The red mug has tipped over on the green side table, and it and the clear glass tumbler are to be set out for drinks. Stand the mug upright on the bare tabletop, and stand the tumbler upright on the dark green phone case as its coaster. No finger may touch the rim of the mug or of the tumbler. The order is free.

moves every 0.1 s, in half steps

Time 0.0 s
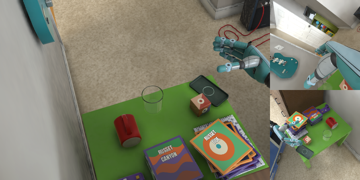C553 R554683418401493513512512599114t518487647i525624648m505625649r485625645l467623622e624582360

hold
R492506498499500496500t500503501i500496501m500496500r500496500l500497501
R481518494500500487500t500505501i500495501m500495500r500495500l500497502
R464534488501500477500t500502501i500499500m500499500
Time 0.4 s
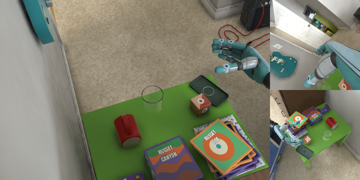C553 R552685417401498513512512599111t518491648i525619649m505621649r485621645l467620624e623582360

R450548486500500468500t500509502i500496501m500497500
R439558482500502462500t500501500i500499500m500499500
R431566480499502458500i500499500
R425570480500502454500
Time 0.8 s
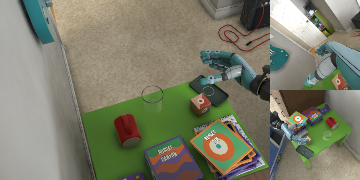C553 R541696414403519514516508598108t518493648i525619649m505620649r485620645l467620624e617582357

R423572479498500453500
R420572480498500453500t500499500
R418576482498500453500
R416574485500502454500
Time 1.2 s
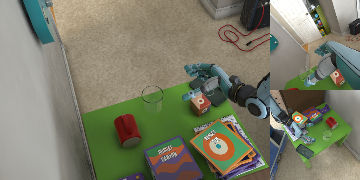C553 R528711411412545514518504598110t518492648i525619649m505620649r485620645l467620624e606584353

R418572488500502456500
R427562493499500464500
R438552497499500472500
R458534499499500483500
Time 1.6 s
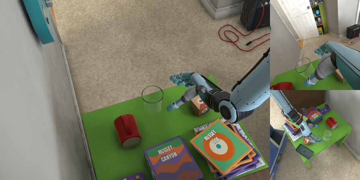C553 R516722410423562514519501598110t518492648i525619649m505620649r485620645l467620624e595589351

hold
R494504500
hold
hold
R486512504
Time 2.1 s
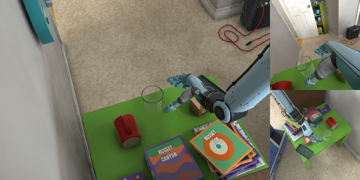C553 R514724410425564514519500598110t518492648i525619649m505620649r485620645l467620624e592590351

R472524508
R458536512501500498500
R452542512
R449544513
